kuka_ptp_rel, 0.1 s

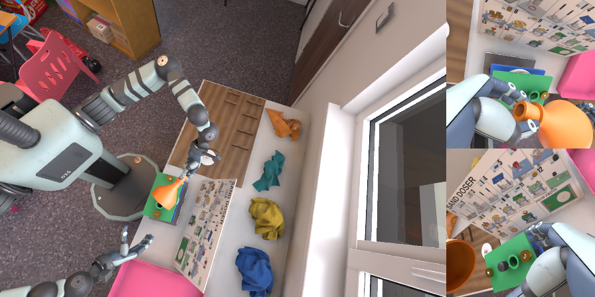R joints 128 42 43 111 3 -27 51, 471 -21 1054, -29 95 -12, 58 8 -81, 81, tips 13 -22 97, 18 100 97, 3 100 99, -10 101 96. L joints 134 61 54 97 54 -56 50, 468 208 1084, -4 -99 -14, -5 -13 99, 18, tips 13 -23 104, 20 -55 106, 5 -53 104, -9 -36 47. Torso joints 708. Base. Camera 625 131 1829, -14 33 -93, 79 60 10

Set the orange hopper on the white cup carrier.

R: PTP_REL {A1 -0.12, A2 -0.04, A3 0.90, A4 0.04, A5 0.68, A6 -0.57, A7 4.37}
L: PTP_REL {A1 -2.22, A2 1.03, A3 1.56, A4 1.23, A5 -2.78, A6 0.76, A7 3.13}
L: GRIP(3.7)
L: SET_index({index_x -0.2, index_y 1.1, index_z -0.4})
